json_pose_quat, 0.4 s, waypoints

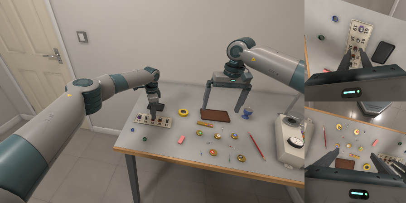R 689 -220 1063, 0 0 -100, 0 100 0, 128. L 791 97 899, 1 -4 -100, 95 31 0, 34. Camera 145 11 1468, 80 11 -59, 14 -99 0
{"right": {"position": [0.689, -0.220, 1.063], "rotation": [0.001, -0.001, -1.000, 0.000], "gripper": 0.128}, "left": {"position": [0.791, 0.097, 0.899], "rotation": [0.017, 0.585, 0.811, -0.013], "gripper": 0.034}}

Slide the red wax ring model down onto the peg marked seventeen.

{"left": {"position": [0.791, 0.097, 0.868]}}
